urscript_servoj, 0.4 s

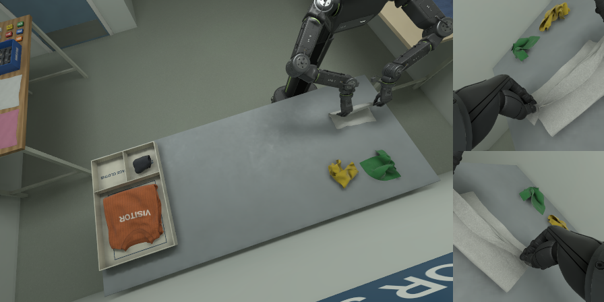R joints 68 43 -97 108 35 -64 77, 499 -127 86, -9 0 -100, 99 7 -9, 0, tips 11 40 103, 18 36 103, 2 47 108, -10 39 103, -24 40 92. L joints 67 35 -96 105 35 -67 77, 504 80 88, -9 0 -100, -99 11 9, 0, tips 12 -34 104, 18 -43 106, 3 -42 105, -11 -38 102, -23 -40 92. Torso joints 796. Base. Camera 945 -894 1187, -35 3 -93, 28 96 -7
servoj([1.1816, 0.7429, -1.6934, 1.8882, 0.6038, -1.1244, 1.3517]) # right
rq_move(255) # right
set_thumb([0.011, 0.040, 0.103]) # right
set_index([0.018, 0.036, 0.103]) # right
set_middle([0.002, 0.047, 0.108]) # right
set_ring([-0.010, 0.039, 0.103]) # right
set_little([-0.024, 0.040, 0.092]) # right
servoj([1.1708, 0.6169, -1.6683, 1.8304, 0.6046, -1.1641, 1.3496]) # left
rq_move(255) # left
set_thumb([0.012, -0.034, 0.104]) # left
set_index([0.018, -0.043, 0.106]) # left
set_middle([0.003, -0.042, 0.105]) # left
set_ring([-0.011, -0.038, 0.102]) # left
set_little([-0.023, -0.040, 0.092]) # left
set_torso([0.796])
set_base([0.000, 0.000, 0.0000])

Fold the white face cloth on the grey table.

servoj([1.1931, 0.6409, -1.7074, 1.6420, 0.8151, -1.0605, 1.2112]) # right
set_thumb([0.019, 0.076, 0.076]) # right
set_index([0.014, 0.016, 0.090]) # right
set_middle([0.005, 0.028, 0.097]) # right
set_ring([-0.010, 0.038, 0.103]) # right
set_little([-0.023, 0.040, 0.092]) # right
servoj([1.1919, 0.5032, -1.6875, 1.5437, 0.8494, -1.0640, 1.1295]) # left
set_thumb([0.020, -0.075, 0.075]) # left
set_index([0.015, -0.017, 0.091]) # left
set_middle([0.004, -0.030, 0.097]) # left
